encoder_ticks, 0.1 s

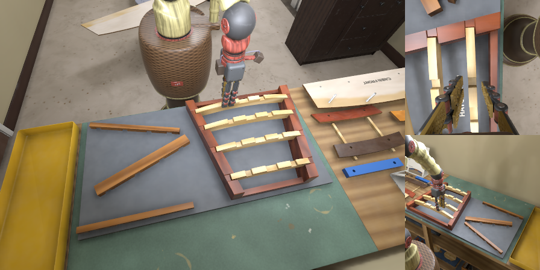R joints -26 3 33 105 0 39 105, 459 208 126, 0 0 -100, -98 -18 0, 36. Torso joints 246. Base. Camera 942 99 684, -51 2 -86, 4 100 1
1756,2082,2421,3238,2051,2496,3246,36,246,0,0,2048

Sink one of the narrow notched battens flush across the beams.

1788,2068,2418,3248,2051,2504,3226,39,245,0,0,2048
